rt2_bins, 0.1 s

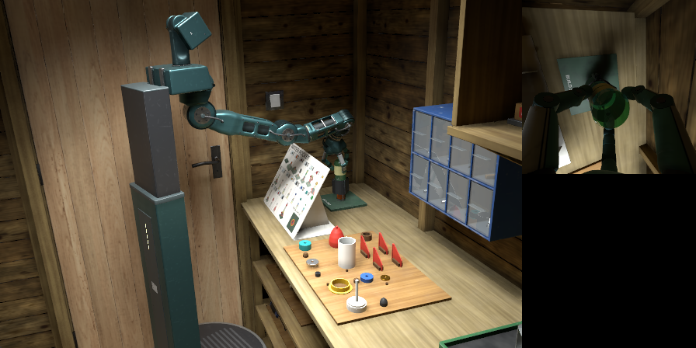R 689 -97 968, 37 5 -93, 54 -82 17, 49, tips 0 -37 152, 26 15 153, -27 16 152. Base. Camera -713 -1530 1627, 53 78 -32, 81 -58 -5

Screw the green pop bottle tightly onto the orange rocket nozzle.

0 128 128 128 128 128 99 175 128 130 128 125 126 127 129 127 127 128 128 128
